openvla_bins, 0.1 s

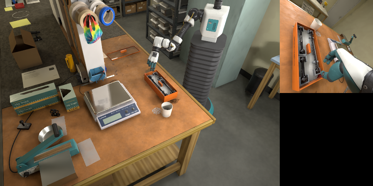R 106 -205 1638, -18 74 65, -22 61 -76, 30, tips 14 24 124, 23 69 125, 6 70 125, -10 40 66, -22 39 59. Base. Camera 1120, 0 -72 -69

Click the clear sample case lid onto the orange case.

126 125 130 128 123 125 80 128 128 128 128 128 128 128 128 128 128 128 128 128 128 128 128 128 128
